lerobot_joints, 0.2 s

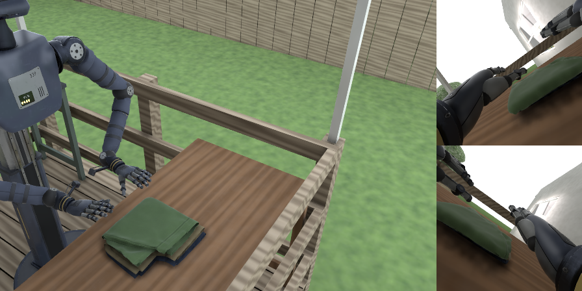R joints -14 12 -44 86 -112 -40 121, 405 -34 84, 72 13 -68, 67 9 73, 29, tips 56 104 74, 27 143 97, 4 153 102, -18 145 97, -39 123 85. L joints 11 42 -83 91 -84 -64 131, 406 157 84, 71 -15 -68, -67 11 -73, 48, tips 77 -71 96, 24 -129 112, 4 -138 115, -17 -137 105, -38 -121 88. Torso joints 879. Base. Camera 1322 -720 1224, -42 69 -59, 85 53 2
{"right_j1.pos": -14.3, "right_j2.pos": 12.4, "right_j3.pos": -44.0, "right_j4.pos": 85.6, "right_j5.pos": -111.6, "right_j6.pos": -39.6, "right_j7.pos": 121.1, "right_grip.pos": 30, "right_thumb_x.pos": 55.7, "right_thumb_y.pos": 103.9, "right_thumb_z.pos": 74.5, "right_index_x.pos": 26.6, "right_index_y.pos": 143.0, "right_index_z.pos": 97.1, "right_middle_x.pos": 4.0, "right_middle_y.pos": 153.2, "right_middle_z.pos": 102.0, "right_ring_x.pos": -18.0, "right_ring_y.pos": 145.1, "right_ring_z.pos": 97.4, "right_little_x.pos": -39.4, "right_little_y.pos": 123.0, "right_little_z.pos": 85.4, "left_j1.pos": 10.7, "left_j2.pos": 42.2, "left_j3.pos": -82.6, "left_j4.pos": 91.2, "left_j5.pos": -83.9, "left_j6.pos": -63.5, "left_j7.pos": 130.8, "left_grip.pos": 50, "left_thumb_x.pos": 77.2, "left_thumb_y.pos": -70.8, "left_thumb_z.pos": 96.0, "left_index_x.pos": 24.1, "left_index_y.pos": -128.6, "left_index_z.pos": 111.7, "left_middle_x.pos": 3.9, "left_middle_y.pos": -138.2, "left_middle_z.pos": 114.7, "left_ring_x.pos": -16.5, "left_ring_y.pos": -137.4, "left_ring_z.pos": 105.0, "left_little_x.pos": -38.4, "left_little_y.pos": -120.8, "left_little_z.pos": 87.5, "t1.pos": 879.3, "forward.pos": 0.0, "left.pos": 0.0, "turn_left.pos": 0.0}

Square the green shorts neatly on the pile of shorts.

{"right_j1.pos": -14.3, "right_j2.pos": 12.4, "right_j3.pos": -44.0, "right_j4.pos": 85.6, "right_j5.pos": -111.6, "right_j6.pos": -39.6, "right_j7.pos": 121.1, "right_grip.pos": 30, "right_thumb_x.pos": 55.6, "right_thumb_y.pos": 104.0, "right_thumb_z.pos": 74.5, "right_index_x.pos": 26.6, "right_index_y.pos": 142.4, "right_index_z.pos": 97.7, "right_middle_x.pos": 3.9, "right_middle_y.pos": 153.2, "right_middle_z.pos": 102.0, "right_ring_x.pos": -17.2, "right_ring_y.pos": 144.8, "right_ring_z.pos": 97.7, "right_little_x.pos": -40.1, "right_little_y.pos": 122.8, "right_little_z.pos": 86.1, "left_j1.pos": 10.7, "left_j2.pos": 42.2, "left_j3.pos": -82.6, "left_j4.pos": 91.2, "left_j5.pos": -83.9, "left_j6.pos": -63.5, "left_j7.pos": 130.9, "left_grip.pos": 100, "left_thumb_x.pos": 17.1, "left_thumb_y.pos": 11.2, "left_thumb_z.pos": 124.0, "left_index_x.pos": 21.1, "left_index_y.pos": -109.6, "left_index_z.pos": 122.7, "left_middle_x.pos": 3.9, "left_middle_y.pos": -107.2, "left_middle_z.pos": 125.7, "left_ring_x.pos": -12.5, "left_ring_y.pos": -110.4, "left_ring_z.pos": 121.0, "left_little_x.pos": -28.4, "left_little_y.pos": -105.8, "left_little_z.pos": 101.5, "t1.pos": 879.3, "forward.pos": 0.0, "left.pos": 0.0, "turn_left.pos": 0.0}
